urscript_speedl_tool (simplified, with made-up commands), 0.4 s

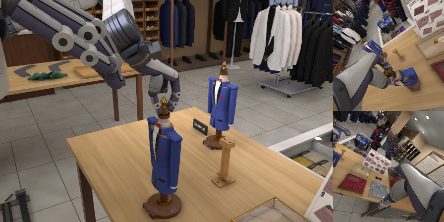R -105 92 237, 31 94 12, 88 -34 33, 96, tips 15 -12 123, 21 106 124, 4 106 125, -13 107 122, -28 104 102. L -6 288 677, 0 100 0, -78 0 -62, 17, tips 16 -31 124, 23 -63 125, 7 -64 125, -10 -40 64, -21 -39 58. Camera 1458, 0 40 92, 100 0 0

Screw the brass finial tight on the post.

right: speedl(in_tool([0.000, 0.000, 0.000, 0.00, 0.00, 0.00]), a=5)
right: rq_move(0)
right: set_thumb([0.000, 0.000, 0.000])
right: set_index([0.000, 0.000, 0.000])
right: set_middle([0.000, 0.000, 0.000])
right: set_ring([0.000, 0.000, 0.000])
right: set_little([0.000, 0.000, 0.000])
left: speedl(in_tool([-0.001, 0.001, 0.001, 0.00, 0.00, 1.82]), a=5)
left: rq_move(252)
left: set_thumb([-0.001, -0.013, -0.003])
left: set_index([0.000, 0.006, -0.001])
left: set_middle([-0.001, 0.006, -0.002])
left: set_ring([0.000, 0.000, -0.007])
left: set_little([-0.001, 0.000, -0.006])
